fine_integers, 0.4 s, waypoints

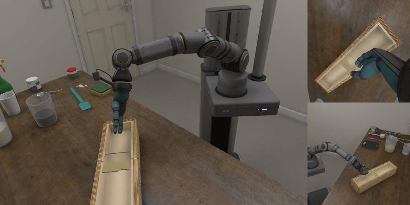R 504 -453 169, 95 7 -32, -31 -15 -94, 22, tips 13 22 105, 18 56 106, 4 56 105. Camera 1037 -270 592, -84 -10 -53, -6 99 -8
50394,-45290,16938,-15937,12964,-10736,2181,1256,2186,10474,1766,5622,10570,352,5632,10541

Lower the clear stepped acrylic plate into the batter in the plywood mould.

51344,-46305,11009,-13755,15179,-11024,2141,1271,2187,10479,1768,5615,10572,348,5696,10540
